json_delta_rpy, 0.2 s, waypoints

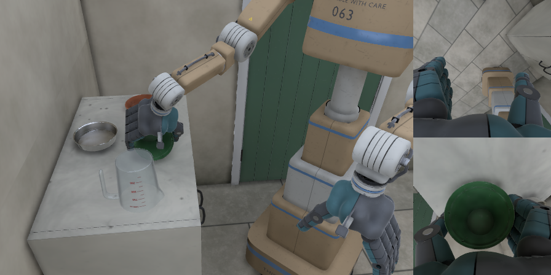R 620 -415 973, -16 -50 -85, 76 -61 21, 120, tips 0 -80 180, 43 66 183, 14 66 183, -14 66 183, -43 66 183. L 654 242 990, 0 0 -100, 0 -100 0, 156, tips 0 97 180, 43 -93 183, 14 -93 183, -14 -93 183, -43 -93 183. Camera 1211 296 1626, -63 -51 -59, -63 78 0

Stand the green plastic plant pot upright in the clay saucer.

{"right": {"position": {"x": 0.8, "y": -3.7, "z": 17.3}, "rotation": {"roll": 0.6, "pitch": -0.7, "yaw": 0.0}, "grip": 0.67, "thumb": {"thumb_x": 0.0, "thumb_y": 10.8, "thumb_z": 1.9}, "index": {"index_x": 0.0, "index_y": -4.8, "index_z": 0.2}, "middle": {"middle_x": 0.0, "middle_y": -5.2, "middle_z": 0.2}, "ring": {"ring_x": 0.0, "ring_y": -4.8, "ring_z": 0.2}, "little": {"little_x": 0.0, "little_y": -4.8, "little_z": 0.2}}, "left": {"position": {"x": 0.4, "y": 0.1, "z": -0.2}}}
